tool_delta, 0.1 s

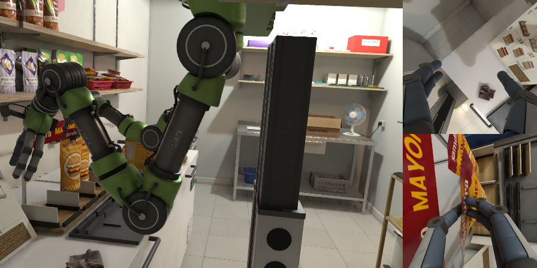R -569 295 1425, -19 90 40, 96 25 -10, 0, tips 0 -13 149, 12 1 145, -12 -1 144. L -413 225 717, -29 93 -24, -62 1 78, 102, tips 0 61 145, 12 -59 147, -12 -59 147. Base. Camera 1477, 1 17 99, 100 -6 0

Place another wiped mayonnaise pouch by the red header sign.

R489474523507501504501t500527485i500485493m500490495 L500499499500500500501t500500500i500499500m500500500 B500500500
